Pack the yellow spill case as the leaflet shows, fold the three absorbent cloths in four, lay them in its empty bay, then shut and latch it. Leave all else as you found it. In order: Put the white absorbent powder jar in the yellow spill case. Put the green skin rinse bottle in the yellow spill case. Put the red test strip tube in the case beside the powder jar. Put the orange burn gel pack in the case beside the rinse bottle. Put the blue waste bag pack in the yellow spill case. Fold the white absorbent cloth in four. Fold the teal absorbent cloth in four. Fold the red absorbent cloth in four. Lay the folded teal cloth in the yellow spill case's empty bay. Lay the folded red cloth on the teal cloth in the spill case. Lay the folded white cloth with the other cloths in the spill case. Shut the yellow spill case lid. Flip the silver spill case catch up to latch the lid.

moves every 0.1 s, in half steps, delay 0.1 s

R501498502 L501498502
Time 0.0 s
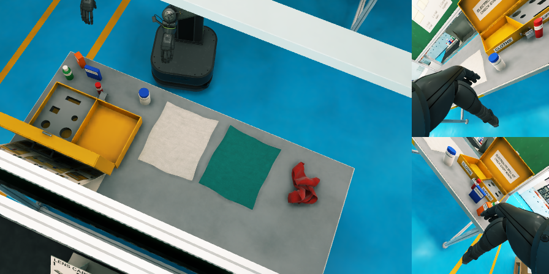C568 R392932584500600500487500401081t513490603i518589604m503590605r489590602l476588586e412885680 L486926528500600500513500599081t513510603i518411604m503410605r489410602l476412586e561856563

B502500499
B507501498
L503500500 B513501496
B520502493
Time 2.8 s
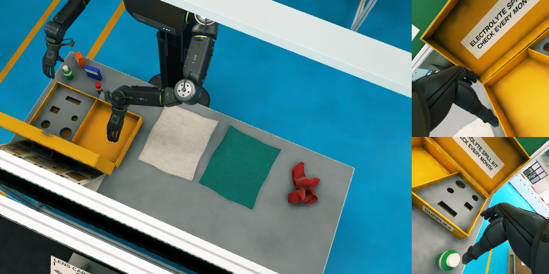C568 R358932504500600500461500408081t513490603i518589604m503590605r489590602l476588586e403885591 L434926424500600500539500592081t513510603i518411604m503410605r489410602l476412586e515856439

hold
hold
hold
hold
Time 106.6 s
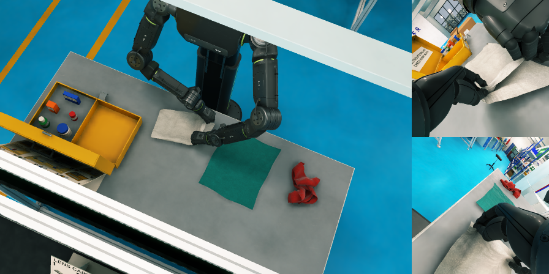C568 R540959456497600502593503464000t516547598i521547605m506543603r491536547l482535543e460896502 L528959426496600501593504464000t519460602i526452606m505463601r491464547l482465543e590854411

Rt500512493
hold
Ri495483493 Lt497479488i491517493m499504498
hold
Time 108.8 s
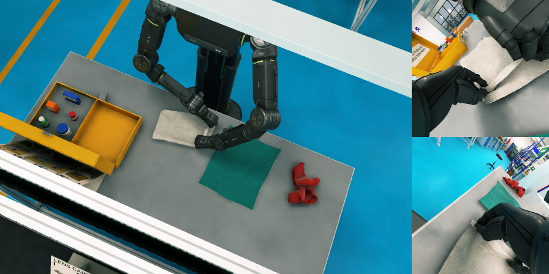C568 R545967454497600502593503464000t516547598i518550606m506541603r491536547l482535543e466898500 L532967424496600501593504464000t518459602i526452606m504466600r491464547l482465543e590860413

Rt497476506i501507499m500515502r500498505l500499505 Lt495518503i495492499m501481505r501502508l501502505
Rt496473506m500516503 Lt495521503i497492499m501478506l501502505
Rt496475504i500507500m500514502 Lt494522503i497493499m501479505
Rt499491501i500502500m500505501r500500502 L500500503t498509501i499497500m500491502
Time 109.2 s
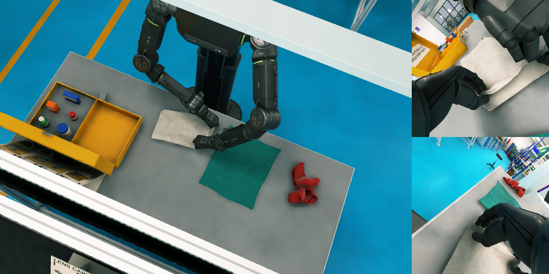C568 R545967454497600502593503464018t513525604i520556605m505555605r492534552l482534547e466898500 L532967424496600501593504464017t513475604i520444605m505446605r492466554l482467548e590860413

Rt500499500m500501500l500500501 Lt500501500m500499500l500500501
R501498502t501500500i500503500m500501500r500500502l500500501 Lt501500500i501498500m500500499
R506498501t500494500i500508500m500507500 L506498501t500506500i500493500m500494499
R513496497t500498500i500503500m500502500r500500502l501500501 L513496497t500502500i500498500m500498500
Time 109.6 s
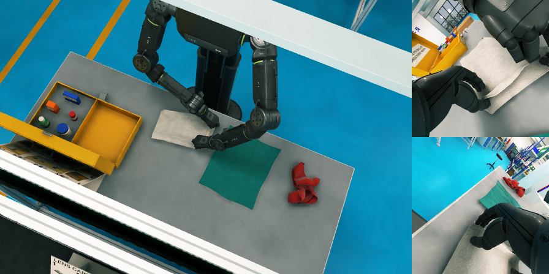C568 R545967454497600502593503464026t513520604i520558605m505559605r492534554l481534548e466898500 L532967424496600501593504464026t513480605i520442605m505441605r492466555l482468549e590860413

R521496494t500494500i500506500m500506500 L522494492t500506500i500494500m500494500
R528490490t500493500i500507500m500507500 L528490490t500507500i500492500m500493500
R528478490l500499501 L528480490
R524464491t500495500 L524466491t500505500
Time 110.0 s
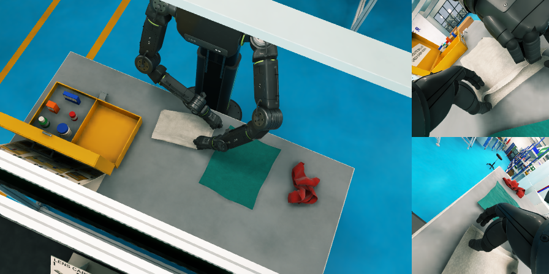C568 R548967452497600502593503464042t513512605i520567605m505567606r492534555l482534549e469898499 L536967423496600501593504464042t512487605i520433605m505433605r492466555l482468550e592859413

R509448498 L509448498
R495440504e477488490 L495440504
R489454506 L489452506
R492472506
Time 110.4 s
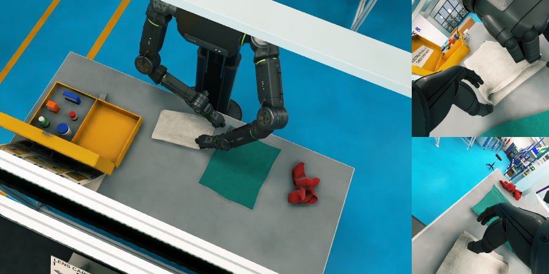C568 R550959452497600501593503464048t513509605i520569605m505570605r492534555l482533550e469898498 L537959422496600501593504464048t512491605i520430605m505431605r492466555l482468550e596853411

hold
L500496503
hold
hold
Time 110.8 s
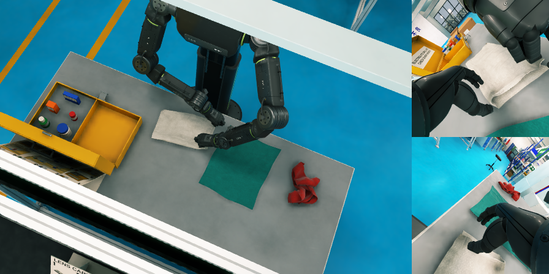C568 R549957452497600501593503464048t513509605i520569605m505570605r492534555l482533550e467897497 L536957423496600501593504464048t512491605i520430605m505431605r492466555l482468550e596850411

R493502503499496498500t500501500i500499500m500499500 L494502505499498498500t500498500
R485506504497492497500t500504500i500497500m500497500 L486506508499494498500t500496500i500503500m500503500
R471516508498486494500t500505500i500498500m500498500 L476516514500488497500i500501500m500502500
R460528511498484491500t501512499i500495500m500495499r500500498l501500498 L468528518500482497500t501489499i500505500m500505499r500500499l500499499
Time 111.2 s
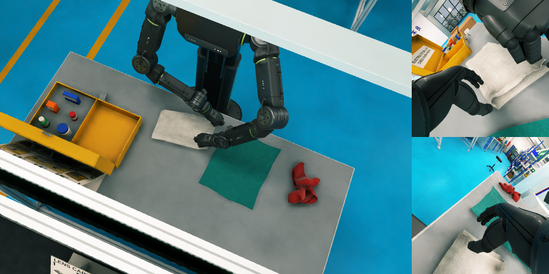C568 R548958452498600501594502466044t513511605i520568605m505568605r492534555l482533550e466897497 L535958423497600501594503466044t512488605i520431605m505432605r492466555l482468550e595851411

R458542511499486493500t500501500i500499500m500499500r500499500l501500500 L465542518499484498500t500498500m500503500r499500500l500500501
R465550510498490494500t500509499i500494500m500494499r500500499l500500499 L470550517499488498500t501491498i500506499m500505499l500499500
R475546507t499496500i500499500m500499500r500500501l500500501 L479544512t500503500i500501500m500501500r500500501l500500501
R487536506 L489534509
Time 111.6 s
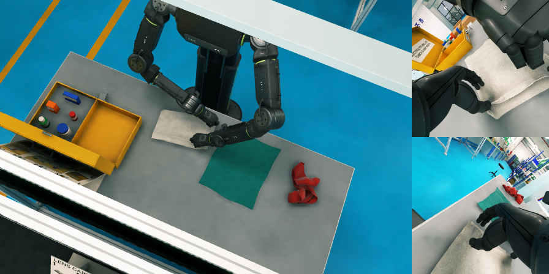C568 R542964454501600500596499473033t513518604i520563605m505564605r492534555l482533549e461895497 L530964425498600501596502473032t513481604i520437605m505436605r491466555l482467550e594858413

R494526505500498500500i500502500 L495524504
R498520504 L498520504
R500516503 L500518503
R500514503 L500514503t500501500
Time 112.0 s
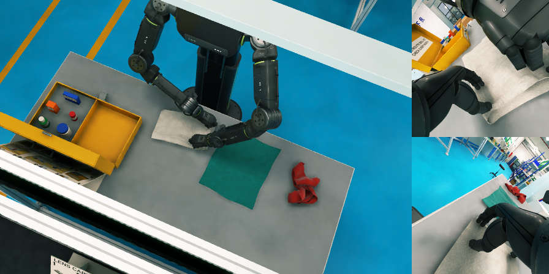C568 R541968454502600500597498474038t512514604i520564605m505564605r492534555l482533550e462895497 L530968426498600501596502474037t513485604i520435605m505436605r492466556l482467550e592863415

L500510503
hold
Rt501500500 L500504500
hold
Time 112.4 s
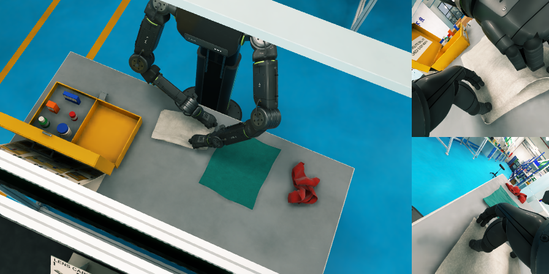C568 R541969454502600500597498474038t512514604i520565605m505564605r492534555l482533550e462895497 L529969426498600500596502474038t512486604i520435605m505436605r492466556l482467550e592864416

Rt501500501m500501501
hold
Rt501502501i500497500m500498501 Lt500498501i500503500m500502501
Rt501506500m500497500 Lt500495500m500502500
Rt502518497i500491499m500492498r500500498l500501498 Lt501483497i499508498m500507498r500500498l500500498
Rt503529491i499486497m500487495l501500498 Lt502472492i499513497m500512496l501500498
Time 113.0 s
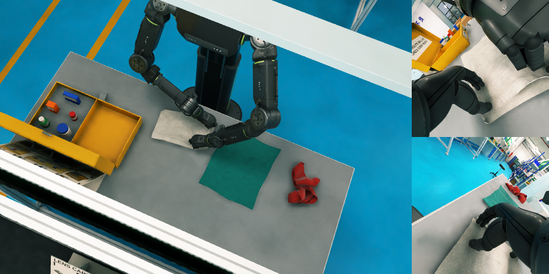C568 R541969454502600500597498474035t512515605i520562605m505562605r492534555l482533550e462895497 L529969426499600500597501474035t513485605i520438605m505438605r492466556l482467550e591864415

Rt503529490i499485496m499486495r500500497 Lt503471490i499514496m499514495r500500497
Rt502521491i499488496m499488496l501500498 Lt502480492i499512497m499511497l501500498
Rt501508497i499493498m500493499r500500498 Lt501491497i499508499m500507499r500500498
Rt500503500i499495500m500496500r500500498l500500498 Lt500495499i500506499m500505500r500500498l500500498
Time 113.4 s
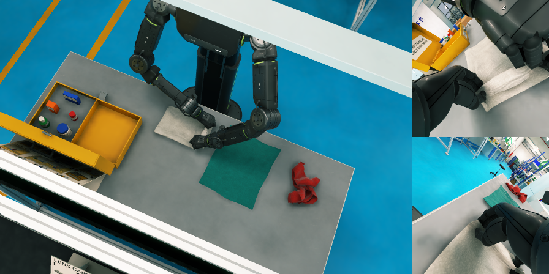C568 R541970454502600500597498474000t514538599i519551603m505551602r492534552l483533547e462895497 L529970426498600500596502474000t514462599i519449603m505449602r492466553l483467547e592864416

Rt500499502i500497501m500498501r500500498l500500498 Lt500498501i500504500m500503501r500500498l500500498
Rt500501501i500496500m500497500r500500498 Lt500496499i500506499m500504499r500500498
Rt500505499i500494499m500495499r500500498l500500498 Lt500495499m500505499r500500498l500500498
Rt501507497i499494498m500494498r500500498l500501498 Lt500492497i499508498m500507498r500500498
Rt502516492i499489496m499490496r500501498 Lt501484493i498512496m499510496l500499499
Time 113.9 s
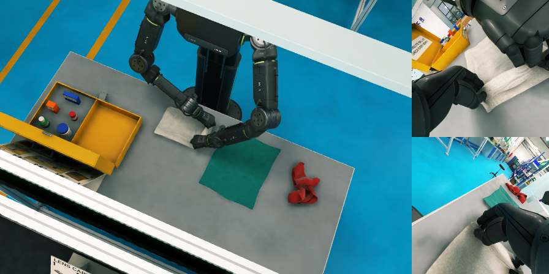C568 R541970454502600500597498474000t514537601i519549604m505549603r492534550l482533545e462895497 L529970426498600500596502474000t515463601i519450604m505451604r492466550l482467545e592864416

Rt502518491i498488495m499490495 Lt501483492m499511495r500499498l500499499
Rm500490495l500501499 Lt501482491i498513495
Rt502518491r500501499 L501502502m500511495l500499499
Rm500490496 Lt502481491i499514495r499499499
Ri499487495m499489495
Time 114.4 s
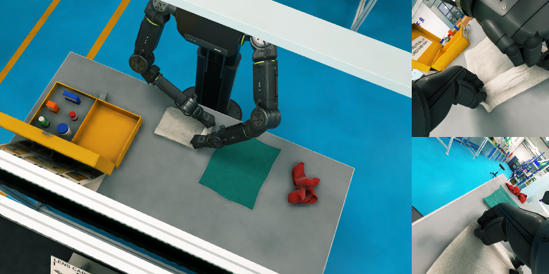C568 R541970454502600500597498474000t514537601i519549604m506548603r492535548l482535543e462895497 L529970426498600501596502474000t514463601i519450605m504452604r492465548l482466543e592864416

Rt502519490r499501499 Lm500512494
Lt501480490i497514494r500499499
Li497515494
hold
R497498503 L500498503i497515494
R495492504 L497490505m501512494
R489478506 L492478506t501479489
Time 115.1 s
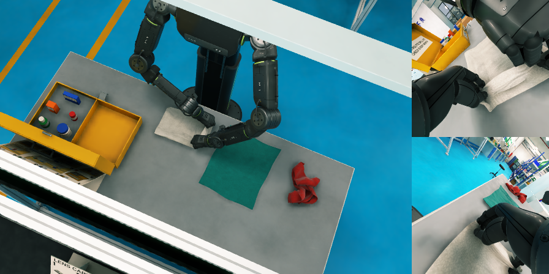C568 R541969454502600500597498474000t514537601i520549604m506548604r491536547l482535543e462895497 L529970426498600501596502474000t516464602i522451605m504453604r492464547l482465543e592864416

R486466508 L485464507m500512494
R482456509i497487495m499489494 L480456511
R478454510 L477454513i496516494
R474454513 L474454513
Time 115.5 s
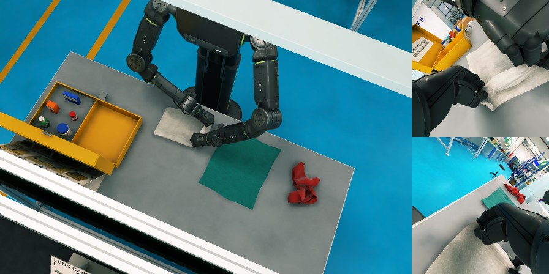C568 R539965455502600500597498474000t514537601i520549605m506547604r491536547l482535543e459895498 L528965427498600500597502474000t516464602i521451605m506453604r492464547l482465543e592861414

R470456514t502520490 L472456513
R469458515 L469458515t501478489i497516493m498512494
R467462516m498488495 L465462518
R464464519i499486494m498488494 L464464519
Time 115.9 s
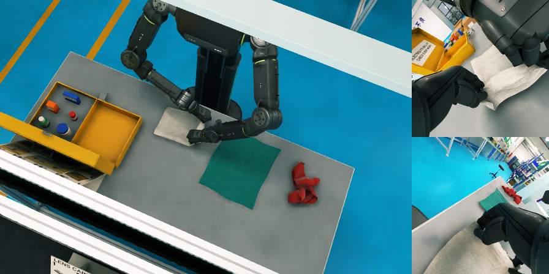C568 R535958457502600500597498474000t514537602i519549605m506547604r491536547l482535543e453892500 L524959428498600500596502474000t515464602i519451606m505453604r492464547l482465543e591857412

R464466519 L463466517
R470474517t502521489m499488494 L469474515
R477482513 L476482512
R486490508 L488490507
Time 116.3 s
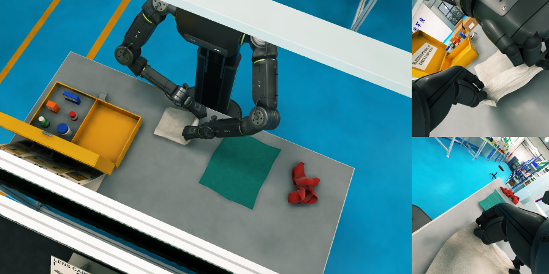C568 R529953459502600500597498474000t515537602i521548605m505547604r491536547l482535543e447889503 L518953431498600500596502474000t515463602i518451606m502456604r492464547l482465543e588854411

Rm500489494
L498496501
hold
Rt501521489i496486495 Li498517493
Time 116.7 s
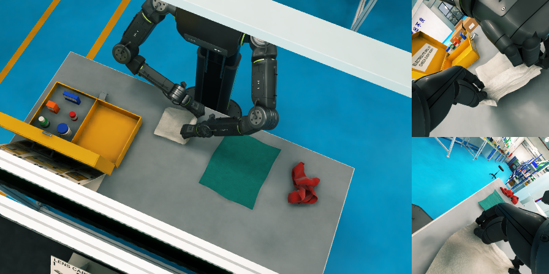C568 R528952460502600500597498474000t515538602i522547605m506545604r491536547l482535543e445888504 L516952432498600500596502474000t515463602i518451606m502456604r492464547l482465543e587854411

hold
hold
R497496503m498489494 L496496501
R491492505500502497500t501522488i494487494m498488494 L490492503499500498500
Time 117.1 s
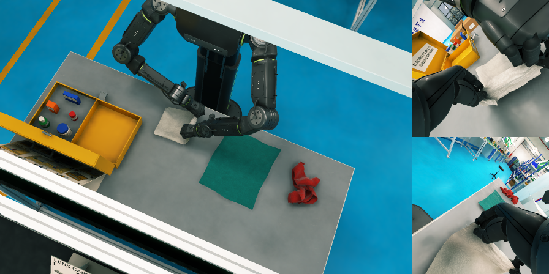C568 R528952460502600500597498474000t515538602i523546605m507545604r491536547l482535543e445888504 L516952432498600501596502474000t516462602i516450606m503458603r492464547l482465543e587854411

R475484507498502494500 L475484507498500494500t501479489
R462478510498504491500i495486494 L462478510498502491500
R449478513497504490500 L452478513497502490500
R443482515496506488500 L444480514496504488500
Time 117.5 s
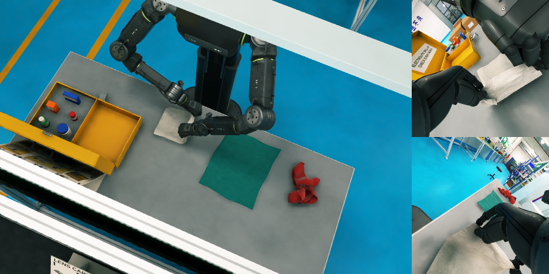C568 R524950460505600499596495473000t514538602i521547605m502542603r491536547l482535543e442887506 L512950432501600500596499473000t516462602i516450606m503458603r492464547l482465543e583852410

R441492517494506487500 L443490515496504485500
R443502518495506484500 L443500515496504485500
R445514518495506484500 L444514517496504485500
R447524517496506485500 L449524516494504487500e399494530
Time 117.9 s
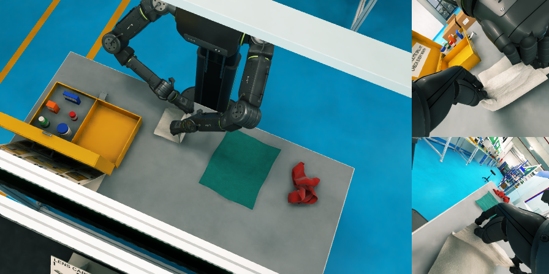C568 R515949463512599496595487470000t514538602i522546605m502542603r491536547l482535543e434882512 L504949434508600498595491471000t516462602i516450606m503458603r492464547l482465543e569847411

R450532517496506485500 L453532515494504487500e404504537
R454538516496506485500 L457538514494504487500e409510543
R459544516494506487500 L460542514496504488500e418520545
R463548515494506487500 L463544515494504489500e436532544
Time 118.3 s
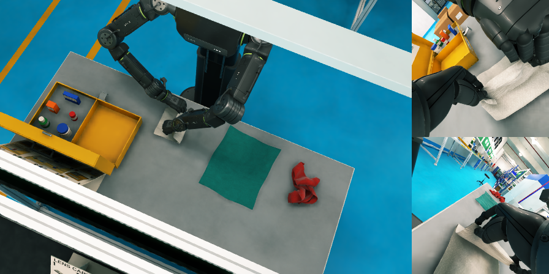C568 R507953465520598494592479468000t514538602i522546605m502542603r491536547l482535543e430878516 L496954437516599495594483470000t516462602i516450606m503459602r492464547l482465543e554846416

R469550515494506487500 L467548514495502491500e454544542
R474550513496504488500 L474548513495502491500e473554537
R483542511495504491500 L483542511498502494500e489552527
R491532508 L491530508e501544517
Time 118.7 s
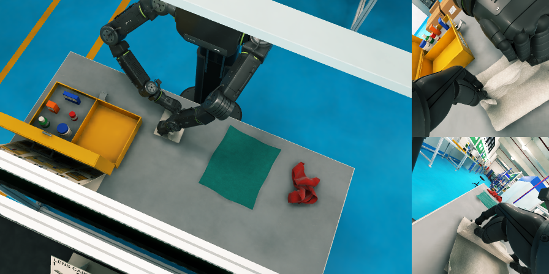C568 R502961467527596490590471466000t514538602i522546605m502542603r491536547l482535543e432881522 L491961438522597493592477469000t516462602i516450606m503459602r492464547l482465543e545852423

R498520504497502497500 L498518504499502498500e505530509
hold
hold
R501500502
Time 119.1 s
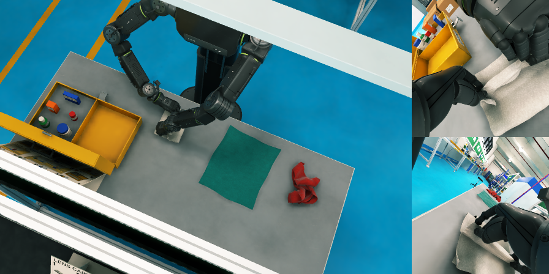C568 R501965467529595489589469465000t514538602i522546605m502542603r491536547l482535543e435884525 L490965439523597492592476468000t516462602i516450606m503459602r492464547l482465543e545857425

hold
hold
R503496500t502521489m503492495 L501496502
R503494500t501515493i496491496m503495497r500500501l500500501 L501494502t499486493i501515494m502504498r500501501l500500501e507504497
R500492503t499498500i497500499m502505500r500498505l501499504 L500492503t497503500i502504498m502494501r500502505l500501502e510506497
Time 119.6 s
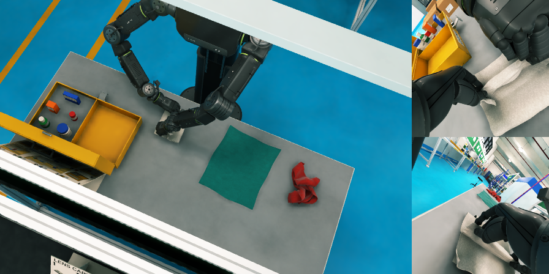C568 R501965467529595489589469465000t515538602i523546605m504542604r491536547l482535543e435884525 L490965439523597492592476468000t516462602i516450606m503459602r492464547l482465543e545858425

R495492507t498493502i498502500m500506501r500499505l501497505 L495492504t496508502i503501499m501492502r500502507l501502506e510508497
R486494508t497485503i498507500m500512502r500498507l501498506 L488492507t495516502i502494499m501486502r500501506l500501504e507512502
R480496511t498478502i498514500m500517501 L480494511t496523502i502486500m501480502r500500504e501516507
R476496512t499479501i499518500m500518501 L476496514t499522501i501482500m501481501l500500501e497520513
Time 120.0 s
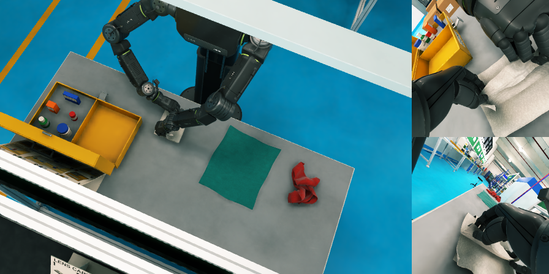C568 R499964468529595489589469465009t513529604i520551605m505551605r491534553l482532548e434883526 L489964439523597492592476468012t513472604i519448605m505448605r492466553l482467548e546859424

R476498512t500483500i500516500m500516500 L476498514t500516500i500485500m500485500r500500502l501501502e496520514
R482498509m500509500 L483498511t501508500m500493500
hold
hold
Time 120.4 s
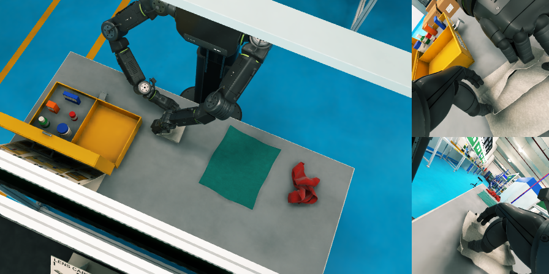C568 R496963470529595489589469465047t512510605i520569605m505569605r491533555l482532550e433882528 L485963441523597492592476468048t512491605i520431605m505431605r492466556l482468549e546861426

hold
hold
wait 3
R504500499
L506500501
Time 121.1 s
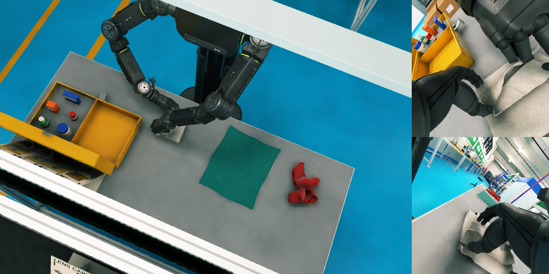C568 R495963470529595489589469465048t512509605i520569605m505570605r491533555l482532550e432881529 L485963441523597492592476468048t513491605i520430605m505430605r492466556l482468550e546861426

hold
hold
hold
hold
R504496502501500502500t500501500 L504494502501500502500t500499500
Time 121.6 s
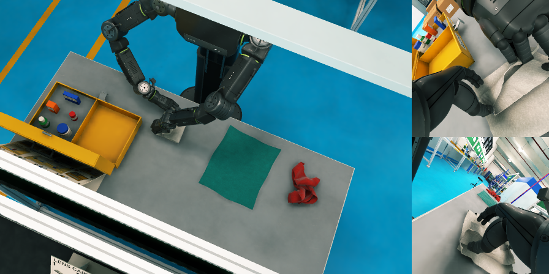C568 R496964470529595489589469465048t512509605i520569605m505570605r491533555l482532550e433882529 L485964441523597492592476468048t513491605i520430605m505430605r492466556l482468550e546861426

R506492498502500506500t500502500m500499500 L507490502502498506500t500498500i500501500e520502489
R511488494506500513500i500499500 L513484500504498512500t500493499i500503500m500503499r500500499l500499500e539504479
R514484489508500522500t500501500i500499500e472466440 L518478501505498519500t500498500i500502500m500502500e559510471
R516482487511500527500t500505500i500497500m500498500 L522476498507498525500t500495500i500503500m500503500e573516469
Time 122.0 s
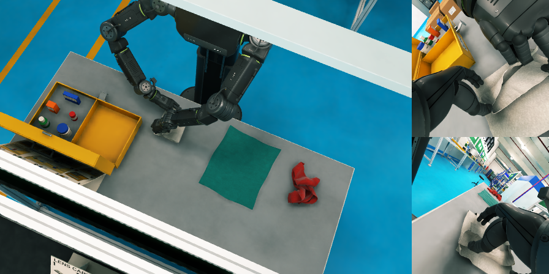C568 R496963469525596491590473465046t513510605i520569605m505569605r491533555l482532550e432880527 L486962441519598493593479468043t513488604i520432605m505432605r492466555l482467550e548862425

R518482488511500530500t500500499i500499500m500499500 L524478498509498527500t500502500i500500501m500500501e575518472
R520484489511500530500t500500499 L526486497509498527500i500499500
R521490488510500528500t500498500 L526492500509498527500i500499500m500499500r500500501
R521494488511500530500 L526496500509498527500
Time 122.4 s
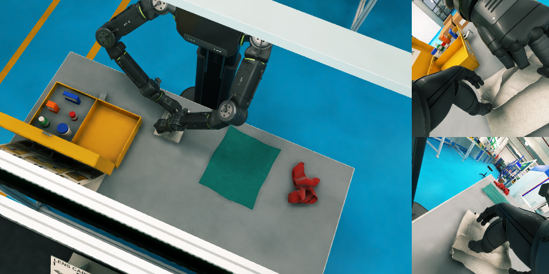C568 R499960467510599497593490465044t513511604i520568605m505568605r491533555l482532550e428875516 L488960441506600498595494469043t513488604i520432606m505432606r492466555l482467550e560864420

R521498488511502530500 L526500500509498527500
R521502488511502530500 L527502499509498527500
R521504488511502530500 L527506499507498525500
R518514491507500525500 L523514500506498521500
